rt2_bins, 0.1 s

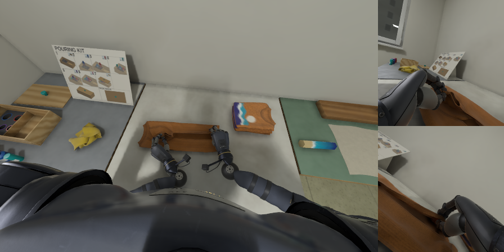R 443 -69 32, 73 23 -65, 62 20 76, 0, tips 15 42 122, 23 54 124, 6 53 123, -10 43 56, -22 42 51. L 368 186 41, 88 21 -42, -4 -85 -52, 0, tips 17 -44 122, 24 -57 125, 6 -55 124, -10 -43 56, -22 -42 51. Base. Head 8 60. Camera 116 9 639, 49 7 -87, 14 -99 0

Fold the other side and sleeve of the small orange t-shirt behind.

0 127 128 128 128 128 128 255 128 128 128 128 128 128 128 128 128 128 128 128 128 128 128 128 128 128 128 128 128 255 128 128 128 128 128 128 128 128 128 128 128 128 128 128 128 128 128 128 128 128
